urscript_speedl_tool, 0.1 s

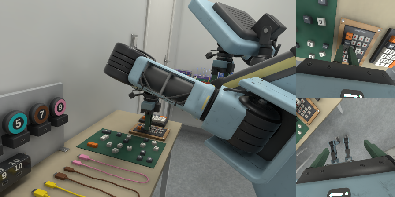R 331 165 887, 0 100 0, 68 0 73, 110. L 35 360 842, 0 100 -1, 31 1 95, 17. Base. Camera 398, 3 27 96, 99 -10 0

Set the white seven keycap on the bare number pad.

speedl(in_tool([0.000, 0.000, 0.000, 0.00, 0.00, 0.00]), a=5) # right
rq_move(0) # right
speedl(in_tool([-0.005, 0.000, 0.008, 0.00, 0.00, 0.00]), a=5) # left
rq_move(255) # left
set_base([0.000, 0.000, 0.00])
